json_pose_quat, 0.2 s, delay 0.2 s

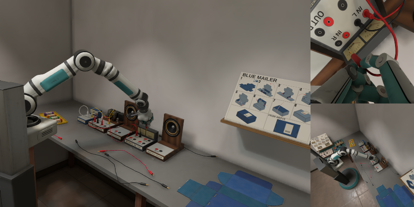R 637 -439 168, 55 3 -83, 77 -40 50, 22, tips 0 24 109, 8 -3 142, -16 -18 82, -6 7 143, -16 -5 147. Base. Camera -771 -934 787, 91 29 -30, 33 -94 9
{"arm": {"position": [0.637, -0.439, 0.168], "rotation": [0.146, 0.799, 0.527, 0.250], "gripper": 0.022, "thumb": [0.000, 0.024, 0.109], "index": [0.008, -0.003, 0.142], "middle": [-0.016, -0.018, 0.082], "ring": [-0.006, 0.007, 0.143], "little": [-0.016, -0.005, 0.147]}, "base": [0.000, 0.000, 0.000]}

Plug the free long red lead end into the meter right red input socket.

{"arm": {"position": [0.648, -0.436, 0.115], "rotation": [0.165, 0.800, 0.473, 0.329], "gripper": 0.019, "thumb": [0.000, 0.028, 0.100], "index": [-0.002, 0.003, 0.135], "middle": [-0.012, -0.017, 0.093], "ring": [0.003, -0.001, 0.136], "little": [-0.015, -0.005, 0.147]}}
